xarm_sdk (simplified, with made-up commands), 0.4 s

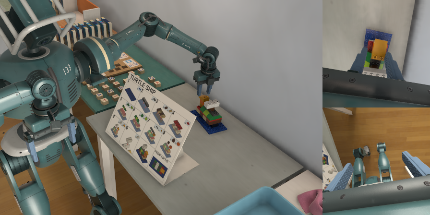R 330 -123 1112, 0 0 -100, 0 -100 0, 110. L 208 691 894, -14 6 -99, 37 93 1, 40. Base. Camera 1105 -446 1795, -59 57 -57, 69 73 1
right.set_servo_cartesian([330.2, -123.4, 1112.0, -180.0, 0.1, 0.0])
right.set_gripper_position(850)
left.set_servo_cartesian([207.5, 691.1, 894.1, 179.7, -8.9, 158.6])
left.set_gripper_position(305)
base.move(0.0, 0.0, 0.0)

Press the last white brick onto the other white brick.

right.set_servo_cartesian([329.9, -123.6, 1111.9, -180.0, 0.0, 0.0])
left.set_servo_cartesian([138.4, 633.5, 906.7, 179.7, -6.7, 147.7])
left.set_gripper_position(344)
